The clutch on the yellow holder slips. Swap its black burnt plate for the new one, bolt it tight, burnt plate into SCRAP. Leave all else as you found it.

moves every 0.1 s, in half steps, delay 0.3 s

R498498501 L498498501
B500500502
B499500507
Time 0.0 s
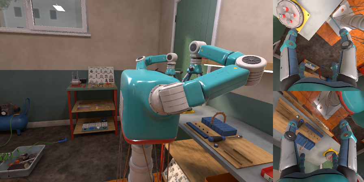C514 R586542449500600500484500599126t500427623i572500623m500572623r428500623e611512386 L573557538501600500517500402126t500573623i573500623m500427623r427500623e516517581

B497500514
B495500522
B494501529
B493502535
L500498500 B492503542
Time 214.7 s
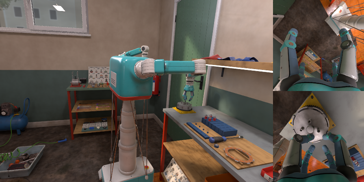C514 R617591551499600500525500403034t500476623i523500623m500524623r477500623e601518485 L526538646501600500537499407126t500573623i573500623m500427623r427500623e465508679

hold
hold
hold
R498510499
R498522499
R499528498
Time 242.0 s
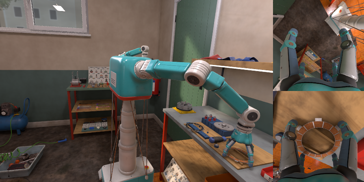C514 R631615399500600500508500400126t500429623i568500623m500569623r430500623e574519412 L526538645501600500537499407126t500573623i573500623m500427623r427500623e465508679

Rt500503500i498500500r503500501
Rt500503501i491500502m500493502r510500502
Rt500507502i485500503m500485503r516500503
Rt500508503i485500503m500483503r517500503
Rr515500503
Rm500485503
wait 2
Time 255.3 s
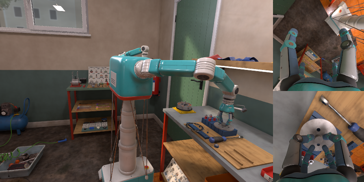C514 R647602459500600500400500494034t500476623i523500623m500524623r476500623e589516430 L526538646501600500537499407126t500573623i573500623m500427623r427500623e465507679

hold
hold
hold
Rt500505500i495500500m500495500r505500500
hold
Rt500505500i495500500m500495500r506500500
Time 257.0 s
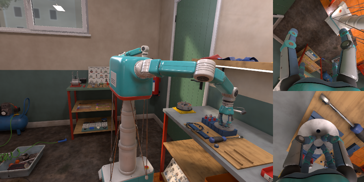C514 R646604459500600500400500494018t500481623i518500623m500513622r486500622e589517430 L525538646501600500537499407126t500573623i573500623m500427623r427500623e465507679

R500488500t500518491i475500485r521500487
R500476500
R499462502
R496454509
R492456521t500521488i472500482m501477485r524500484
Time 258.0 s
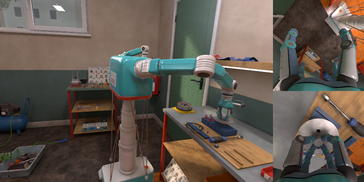C514 R645593465500600500400500494018t500481623i518500623m500513622r486500622e589510430 L526538645501600500537500407126t500573623i573500623m500427623r427500623e465507679

R467496595500494500500m501473481r528499480
R467496595500494500500m502473481r528499480
R466498593500496500500i467499476m502473481r528499480
R464496593500496500500i466499476m502473481r528499480
R467496595502494499500i466499476m502473481r528499480e523500564
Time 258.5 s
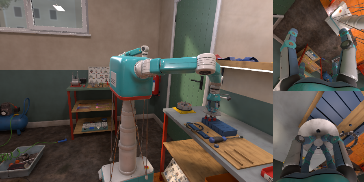C514 R636592492500600499401500488018t500482623i518500623m500513622r486500622e595510440 L526538646501600500537499407126t500573623i573500623m500427623r427500623e465507679

R466496597502494499500i466499476m502473481r528499480
R465496595500496500500i466499476m502473481r528499480
R466496593500496500500i466499476m502473481r528499480
R468496592500494500500i466499476m502473481r528499480
R466496591i466499476m503473481r528499480
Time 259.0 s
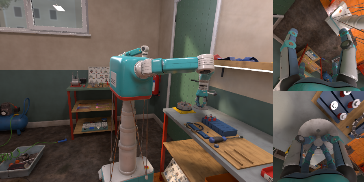C514 R628592516500600500401500484018t500481623i518500623m500513622r486500622e600511458 L526538646501600500537500407126t500573623i573500623m500427623r427500623e465508679

R468496584502496499500i466499476m503473482r528499481
R472498577502496499500i466499476m503473482r528499481
R476500567i466499476m503473482r528499481
R479500558t501525484i466499476m503473482r528499481
R484500544t501525484i466499476m503474482r528499481
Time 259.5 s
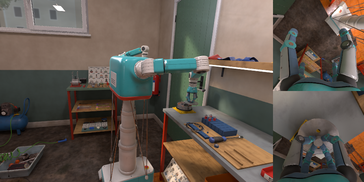C514 R619592541500600500402500480018t500482623i518500623m500513622r486500622e602514478 L526538646501600500537499407126t500573623i573500623m500427623r427500623e465508679

R487502533t501525484i466499476m503474482r527499481
R490504522t501525484i466499476m503474482r527499481
R494506514t501525484i466499475m503474482r527499481
Rt501525484i466499475m503474482r527499481
R498498501t501525484i466499475m503474482r527498481
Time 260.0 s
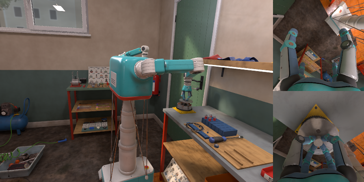C514 R615593555500600500402500479018t500482623i518500623m500513622r486500622e601516488 L526538646501600500537499407126t500573623i573500623m500427623r427500623e465508679

Ri466499475m504474482r527498481
Rt501525483i466499475m504474482r527498481
Rt501525483i466499475m504474482r527498481
R496500501499500498500t501525483i466499475m504474482r527498482
R494502502499500496500t501525484i466499475m504474482r527498482
R492504502t501525484i466499475m504474483r527498482
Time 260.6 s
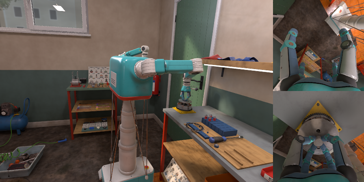C514 R615594556500600500402500479018t500482622i518500623m500513622r486500622e601517489 L526538646501600500537499407126t500573623i573500623m500427623r427500623e465508679

R494504500499500498500t501525484i466499475m504474483r526498482
R498504499t501525484i466498475m504474483r526498483
R500502500t501525484i466498475m504474483r526498483
Rt501525484i466498475m504474483r526498483
Rt501525484i466498475m504474483r526498483
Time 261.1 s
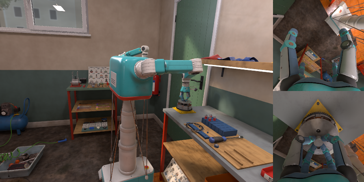C514 R614596556502600499402502479018t500482622i518500623m500513622r486500622e600517490 L526538646501600500537499407126t500573623i573500623m500427623r427500623e465508679

Rt501525484i466498475m504474483r526498483
Rt501525483i466498475m504475483r526498483
Rt501525483i466498475m504475483r526498483
Rt501525483i466498475m504475483r526498483
R500498500t501525483i466498475m505475483r526498483
Rt501525483i466498474m505475483r526498483
R500498500500498500500t501525483i466498474m505475483r525498483
R498498501t501526483i466498474m505475483r525498483e499496504
Rt501526483i466498474m505475483r525498483e499494504
R496498499t501526483i466498474m505475483r525498483
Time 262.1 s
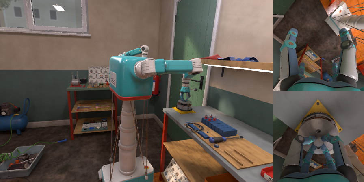C514 R614596556502600499402502479018t500482622i518500622m500513622r486500622e600517491 L526538646501600500537499407126t500573623i573500623m500427623r427500623e465508679

Rt501526483i466498475m505475484r525498484
R497498497t501526483i466498475m505475484r525498484
R499498496t501526483i466498475m505475484r525498484
Rt501526483i466498474m505475484r525498484
R501498498499502498500t501526483i466498474m505475484r525498484
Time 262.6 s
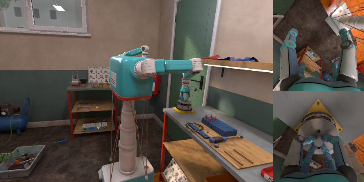C514 R613596556502600499402502479018t500482622i518500622m500513622r486500622e600516491 L526538646501600500537499407126t500573623i573500623m500427623r427500623e465508679

Rt501526483i466498474m505475484r525498484
R502498499500502500500t501526483i466498474m505475484r525498484
Rt501526483i466498474m505475484r525498484
R501498502t501526483i466498474m505475484r525498484
R499496502t501526483i466498474m505475484r524498485
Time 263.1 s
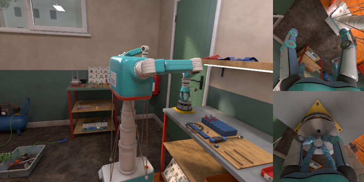C514 R614596556502600499402502480018t500482622i518500622m500513622r486500622e600516491 L526538646501600500537499407126t500573623i573500623m500427623r427500623e465508679

R497496503t501526483i466498474m506476484r524498485
Rt501526483i466498474m506476484r524498485
R496496501t501526483i466498474m506476484r524498485
R494496500t501526483i466498474m506476484r524498485
R496496499500498500500t501526483i466498474m506476484r524498485
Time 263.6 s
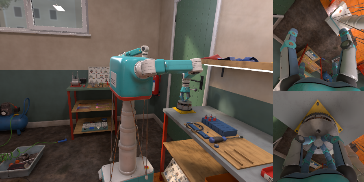C514 R614596556502600499402502480018t500482622i518500622m500514622r486500622e600517491 L526538645501600500537499407126t500573623i573500623m500427623r427500623e465508679

R498494499t501526482i465498474m506476484r524498485
R497496497t501526482i465498474m506476484r524498485
R499496498t501526482i466498474m506476484r524498485
R500498500t501526482i466498474m506476484r524498485
R500498500t501526482i465498474m506476484r524498485
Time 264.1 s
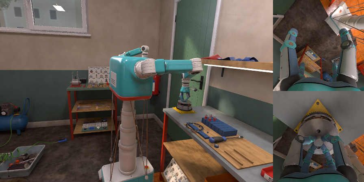C514 R613596556502600499402502479018t500482622i518500622m500514622r486500622e600516491 L526538646501600500537499407126t500573623i573500623m500427623r427500623e465508679

Rt501526483i465498474m506476485r524498486
Rt501526483i465498474m506476485r524498486
Rt501526483i465498474m506476485r524498486
Rt501526482i465498473m506476484r524498485
R499500498502500499500t501526482i465498473m506476484r524498485
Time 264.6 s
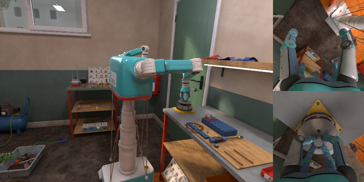C514 R614596556502600499402502479018t500482622i518500622m500514622r486500622e600517491 L526538646501600500537499407126t500573623i573500623m500427623r427500623e465508679

R499504498504500501500t501526482i465498473m506476484r524498485
R498506499504500501500t501526482i465498473m506476484r524498485
R498504499504500501500t501526482i465498473m506476484r523498485
R498504499t501526482i465498473m506476484r523498485
R498504499t501526483i465498474m507476485r523498486
R498500501t501526483i465498474m507476485r523498486
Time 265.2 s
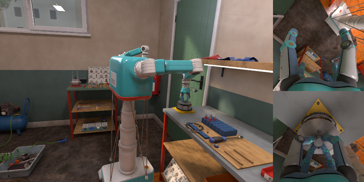C514 R614598556501600502402502479018t500482622i518500622m500514622r486500622e601518489 L526538646501600500537499407126t500573623i573500623m500427623r427500623e465508679

Rt501526483i465498474m507476485r523498486
Rt501526482i465498474m507476485r523498486
Rt501526482i465498474m507476485r523498486
Rt501526482i465498474m507476485r523498486
R499500498t501526482i465498473m507476484r523498486
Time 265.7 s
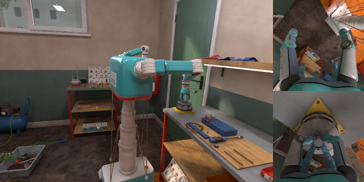C514 R614599556501600502402502479018t500482622i518500622m500514622r486500622e601519489 L526538646501600500537499407126t500573623i573500623m500427623r427500623e465508679

R499504498t501526482i465498473m507476484r523498486
R498508499t501526482i465498473m507476485r523498486
R498508501t501526482i465498473m507476485r523498486
R498508501t501526482i465498473m507476485r523498486
R498506499t501526482i465498473m507476485r522498486
R499502498t501526482i465498473m507476485r522498486
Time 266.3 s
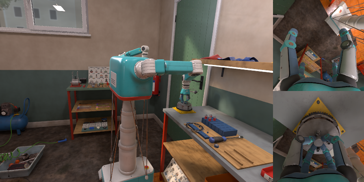C514 R614601556501600502402502479018t500482622i518500622m500514622r486500622e601520490 L526538646501600500537499407126t500573623i573500623m500427623r427500623e465508679

Rt501526482i465498473m507476485r522498486
Rt501526482i465498473m507476485r522498486
Rt501526482i465498473m507476485r522498486
Rt501521488i472498482m502482490r517498491
Rt500508496i489499495m502493497r506499497
Rt500499500i501500500m500501500r499500500
Rt500498500i502500500m500502500r498500500
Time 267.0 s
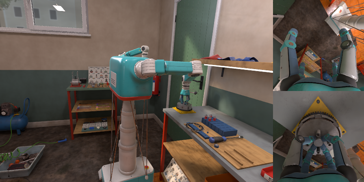C514 R614602556501600502402501479018t500482622i517500622m500514622r486500622e601521490 L526538646501600500537499407126t500573623i573500623m500427623r427500623e465508679

Rt500497500i503500500m500503500r497500500
Rt500497500i504500500m500504500r496500500
Rt500493500i507500500m500512500r489500500
Rt500495500i509500501m500514501r488500500
Rt500497500i508500501m500514501r488500500
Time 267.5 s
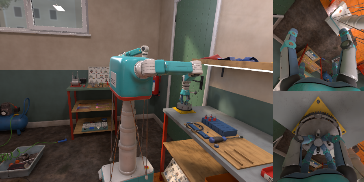C514 R614602556501600502402502479025t500478623i520500622m500516622r483500623e601520490 L526538646501600500537499407126t500573623i573500623m500427623r427500623e465508679

Ri507500501m500510501r493500500
Rt500501500i506500501m500508500r500500501
Rm500505501
Ri503500501m500503501r503500500
Rm500500501
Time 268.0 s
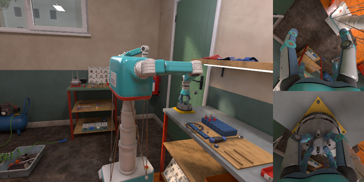C514 R614602556501600502402502479043t500473623i528500622m500529622r470500623e601520490 L526538646501600500537499407126t500573623i573500623m500427623r427500623e465508679

Ri501500501m500499501r502500499
Rt500503500i499500501r504500500
R498490499t500504500i496500500m500491500r504500500
R499480498t500504500i495500500m500495500r504500500
R501466498i495500500m500495500r503500500
R500460494500496500500i495500500m500495500
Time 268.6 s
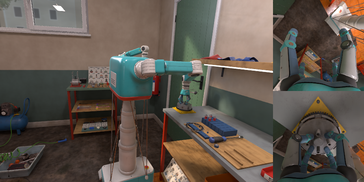C514 R614601556501600502402502479038t500476623i528500623m500528623r476500623e601520490 L526538646501600500537499407126t500573623i573500623m500427623r427500623e465508679

R507462481500490500500t500505498i491500497m500490497r508500497
R515468465500486500500t500500501i498500500m500497500r501500500
R521480444500478500500t500505498i491500497m500492497r508500497
R529488427498470501500t500498501i502500501m500502501r497500501
R534494415498466501500
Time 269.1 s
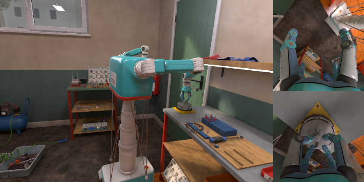C514 R616593552501600502404502473026t500480622i520500622m500520622r481500622e601515484 L526538646501600500537499407126t500573623i573500623m500427623r427500623e465508679

R537496410498464501500
R539498410498464501500r498500501
R539498410498466501500r499500501
R538498408500466500500
R538498408499464498500e486490437
